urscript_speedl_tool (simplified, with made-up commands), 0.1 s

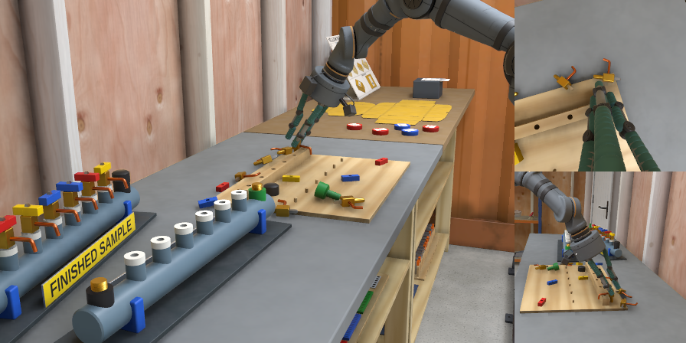R 92 337 1541, -46 84 28, 1 -32 95, 21. Base. Camera 397, -1 27 96, 100 2 0

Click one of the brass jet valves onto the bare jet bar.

speedl(in_tool([0.023, 0.017, -0.039, -0.01, -0.02, 0.03]), a=5)
rq_move(255)
set_base([0.000, 0.000, 0.00])
